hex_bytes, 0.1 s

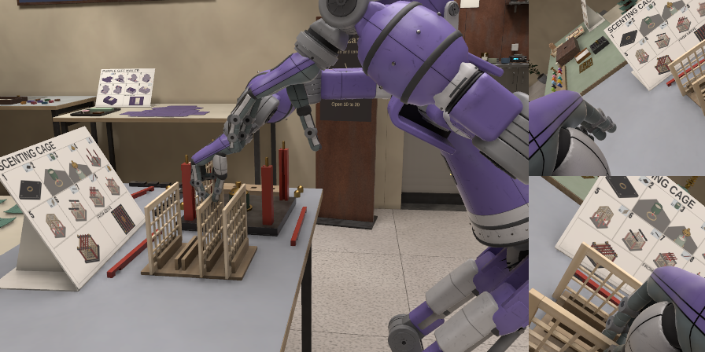R -123 326 1098, -1 100 0, -99 -1 17, 2, tips 15 38 125, 25 55 126, 6 55 125, -10 41 64. L 15 155 798, 0 100 0, 99 0 -17, 96, tips 15 12 123, 21 -106 124, 4 -106 125, -13 -107 122. Base. Camera 481, -1 25 97, 100 2 0

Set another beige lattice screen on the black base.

800800800800800800FFF8008008008008008008008008008008007EE800800800800800800000800800800800800800800800800800800800800800800
